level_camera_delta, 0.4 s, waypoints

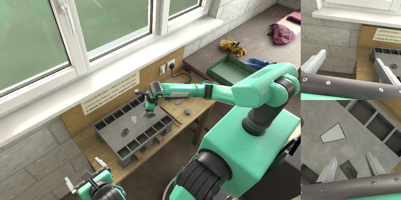R -7 993 765, -30 95 6, -4 -8 100, 64. L -225 747 292, -62 43 65, 74 7 66, 110. Base. Camera 1155, 2 76 65, 100 -3 0

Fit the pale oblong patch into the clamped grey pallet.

R616507572497549510500 L499501500 B500500500
